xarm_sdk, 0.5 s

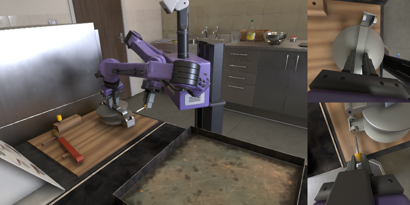R 296 177 77, 35 28 -90, 52 -85 -6, 18. L 461 167 99, 9 -36 -93, -87 -48 10, 23. Base. Camera 422 1120 489, -15 -91 -39, -98 19 -6
right.set_servo_cartesian([296.4, 176.6, 77.0, -175.8, -26.2, 29.5])
right.set_gripper_position(162)
left.set_servo_cartesian([461.3, 166.7, 99.3, 173.6, -20.8, -58.6])
left.set_gripper_position(211)
base.move(0.0, 0.0, 0.0)

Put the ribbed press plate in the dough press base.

right.set_servo_cartesian([291.8, 176.8, 61.7, -174.0, -25.9, 27.3])
right.set_gripper_position(2)
left.set_servo_cartesian([444.9, 157.1, 95.3, 172.8, -20.8, -57.4])
left.set_gripper_position(2)
